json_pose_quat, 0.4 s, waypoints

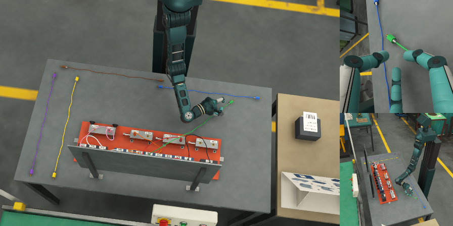R 247 301 40, -47 63 -61, 36 -49 -79, 30, tips 0 -24 152, 20 12 153, -20 12 153. Base. Camera 1131 0 1927, -39 1 -92, -11 99 6
{"arm": {"position": [0.247, 0.301, 0.040], "rotation": [0.416, -0.853, -0.282, 0.141], "gripper": 0.030, "thumb": [0.000, -0.024, 0.152], "index": [0.020, 0.012, 0.153], "middle": [-0.020, 0.012, 0.153]}, "base": [0.000, 0.000, 0.000]}

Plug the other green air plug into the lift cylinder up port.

{"arm": {"position": [0.221, 0.356, 0.033], "rotation": [0.405, -0.829, -0.347, 0.167], "gripper": 0.031, "index": [0.021, 0.012, 0.153]}}
